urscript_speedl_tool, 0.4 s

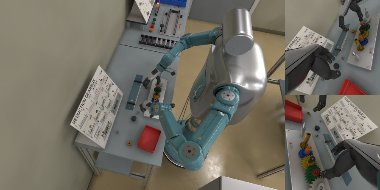R 121 1082 824, 1 100 -6, -92 -1 -39, 72, tips 15 3 124, 21 90 125, 4 90 125. L 85 1039 581, -1 100 0, 67 0 -74, 40, tips 15 -19 124, 21 -75 125, 4 -74 125. Base. Camera 1180, 4 82 56, 100 -5 0

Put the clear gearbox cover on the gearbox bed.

speedl(in_tool([-0.045, 0.123, 0.020, -0.01, -0.06, 0.69]), a=5) # right
rq_move(63) # right
set_thumb([0.000, 0.000, 0.000]) # right
set_index([0.000, 0.000, 0.000]) # right
set_middle([0.000, 0.000, 0.000]) # right
speedl(in_tool([0.000, 0.000, 0.000, 0.00, 0.00, 0.00]), a=5) # left
rq_move(148) # left
set_thumb([0.000, 0.000, 0.000]) # left
set_index([0.000, 0.000, 0.000]) # left
set_middle([0.000, 0.000, 0.000]) # left
set_base([0.000, 0.000, 0.000])
